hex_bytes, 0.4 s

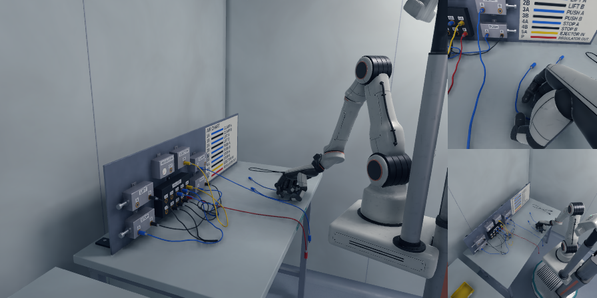R 285 617 1428, -35 86 -36, -73 0 69, 12, tips 24 43 155, 24 91 157, 9 61 105, -14 57 94, -30 56 84. Base. Camera 1471, 0 26 97, 100 -1 0

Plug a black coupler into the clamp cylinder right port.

8C67F86AE800800800E9F800800800800800800800800800800800800800800800800800800
